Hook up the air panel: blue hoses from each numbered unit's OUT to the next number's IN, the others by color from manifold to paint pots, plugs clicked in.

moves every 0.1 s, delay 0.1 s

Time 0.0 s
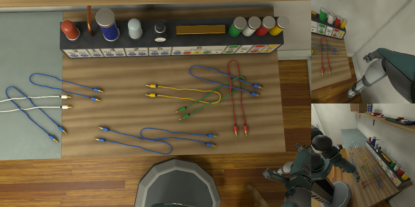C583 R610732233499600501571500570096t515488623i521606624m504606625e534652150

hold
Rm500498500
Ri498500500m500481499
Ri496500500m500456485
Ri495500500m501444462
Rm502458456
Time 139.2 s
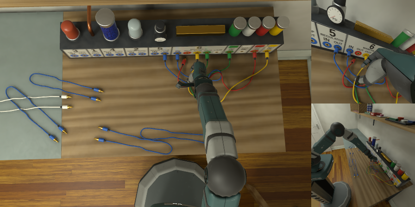C583 R541795318475597502535507593020t515522624i515571626m506543574e547680226

R501501498497514509500t500501500i500498500
R502501497496522515500t500506499i500493499m500500499
R503501496495528518500t500504500i500496500m500501500
R503501495494532519500t500506499i500493499
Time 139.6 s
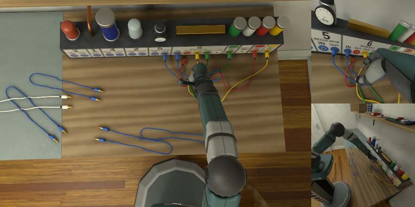C583 R541795317461592506554518582015t515525624i515568625m506543574e547680226

R503502494493533519500t500502500i500499500m500500501
R502502494493534518500t500504499i500494499m500500499
R502502494493534518500t500501500i499500500m500500501
R501502495493534517500t500504499i500495499m500500499
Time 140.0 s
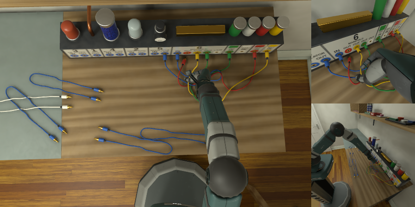C583 R541795315443580521577543547009t515529624i516563625m506544574e547679226

R500502496492534516500t500500501i500501501m500500501
R499503499491535515500t500504500i501495499m500500499
R498504503491535514500t500497501i500501501m500500501
R497505507490535512500t500499500i500502500
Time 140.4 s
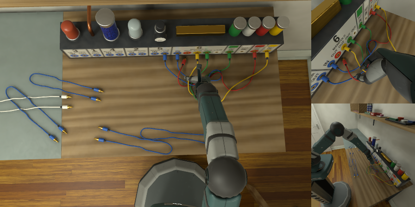C583 R540796315442570541578563501006t515531624i516561625m506544574e546681227

R496505509489536511500i499503501
R495505510488536509500
R495505511489536508500t500501500
R494508513490533506500
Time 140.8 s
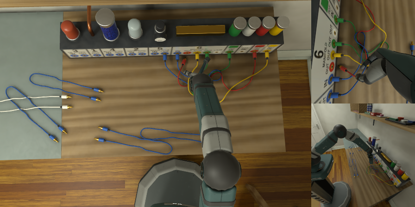C583 R539798319457571557556570455009t515530624i515564626m506544575e544687232

R494511515491528504500
R495514516494517502500
R496515515
R498510509500501500500
